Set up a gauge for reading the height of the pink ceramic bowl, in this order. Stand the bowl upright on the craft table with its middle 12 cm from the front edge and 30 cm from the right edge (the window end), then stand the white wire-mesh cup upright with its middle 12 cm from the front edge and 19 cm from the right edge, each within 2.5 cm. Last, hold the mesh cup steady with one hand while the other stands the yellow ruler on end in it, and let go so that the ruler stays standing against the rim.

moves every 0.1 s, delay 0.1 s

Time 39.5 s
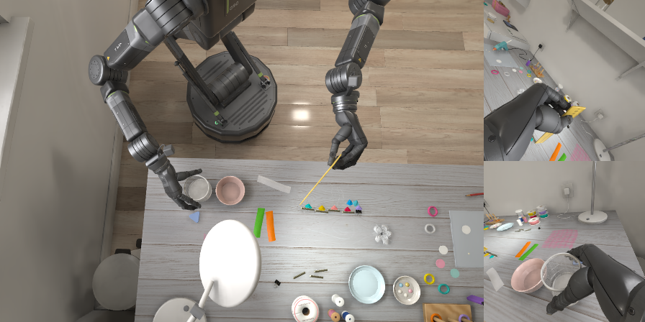C578 R458749276574567497496499400096t515487623i521605625m504606626r488607622l473601604e386727372 L549686288441522422420499560000t518462624i527451625m504447625r488447621l473450609e588690411

R499503503499504488500 L451488519492514494500e498504499
R499502502499504489500t500504501i500498501m500498500r500498500l499501500 L451487519492515493500t501480492i493513494e498501497
R499502502499503491500t500505502m500499500r500496500 L451488519492515493500e496501495
R500501501500502493500t500510502i500495501m500498500r500493500l500498501 L451488518492515493500e494500494
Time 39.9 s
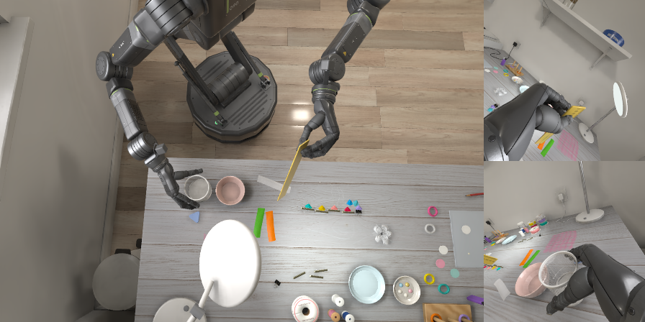C578 R457750277584554491490499401096t515489623i521604625m504605625r488605622l472601604e388731378 L528682295429521433435514574000t517462624i525450625m504447625r488447621l473450609e587692410

R500500501500501496500t500506501m500496500r500497500l500495502 L451488518491514493500e493498492
Rt500508500i500492500m500491500r500494500l500495503 L452489518491514493500
Rt500509500i500489500m500488500r500490500l500497501 L451488519492515494500
Rt500509500i500490500m500488500r500489500 L452487518492515494500
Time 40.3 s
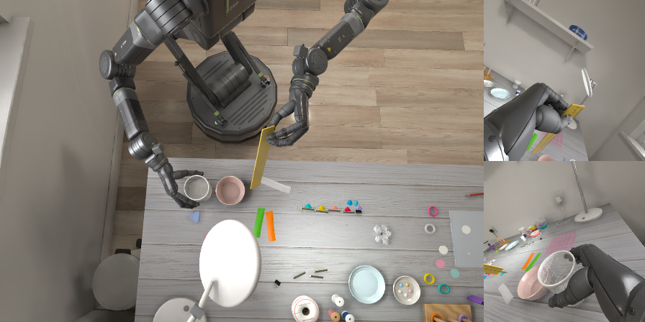C578 R457751277586550490489500401083t515499625i521596626m504599625r488599622l472597606e389732379 L507677303418521447453530583000t517462624i523450626m504447625r488447621l473450609e584691407

Rt500503500i500501500m500490500r500491500l500496502 L451488518492514493500
Ri500501500m500502500r500498500l500496502 L452488518492514493500e486486485
Rt500508501i500499500 L451487519492514493500e485483484
Rt500513501i500495501m500502500 L451487518492514493500e482483482
